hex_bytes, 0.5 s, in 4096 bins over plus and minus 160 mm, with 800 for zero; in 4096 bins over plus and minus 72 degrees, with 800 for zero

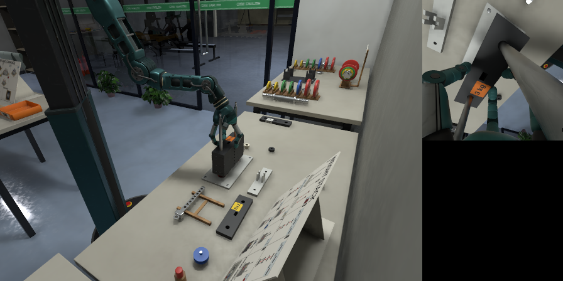R 33 502 828, -2 100 1, -86 -2 51, 53, tips 0 -51 152, 24 14 149, -22 13 150. Base. Camera 636, -2 51 86, 100 4 0

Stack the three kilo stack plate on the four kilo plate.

8008008008008008007EA8005258878B095C83E6F796E875800800800
